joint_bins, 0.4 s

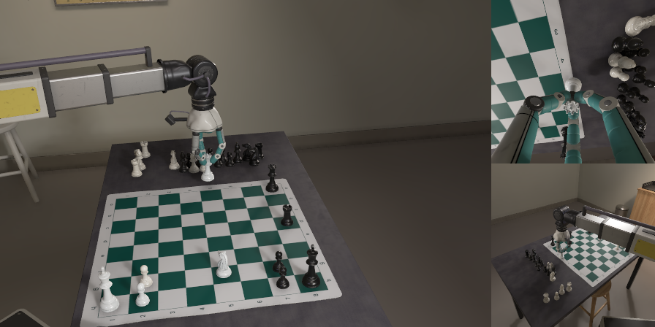R joints 30 110 111 0 -90 -35, 621 -333 88, 0 0 -100, 100 8 0, 10, tips 0 -13 147, 9 5 146, -13 8 147. Torso joints 595. Camera -313 -1170 690, 72 54 -45, 59 -81 -2

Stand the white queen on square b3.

142 99 99 127 128 128 0 128 129 128 128 128 128 128 128 128 128
